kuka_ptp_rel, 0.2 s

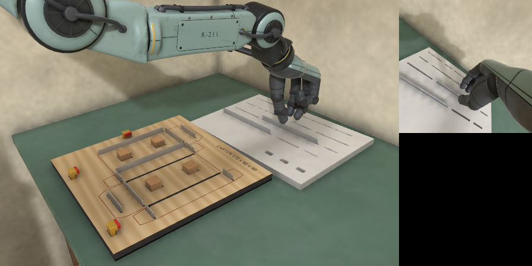R joints 13 34 49 6 -45 -9, 791 -130 61, 3 1 -100, 99 -12 3, 16, tips 20 39 148, 31 73 150, 8 73 150, -13 48 79. Torso joints 764. Base. Camera 110 -535 447, 61 63 -48, 70 -72 -5

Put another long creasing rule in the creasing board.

PTP_REL {A1 -0.17, A2 0.88, A3 -2.74, A4 -0.66, A5 2.00, A6 1.05}
GRIP(16.2)
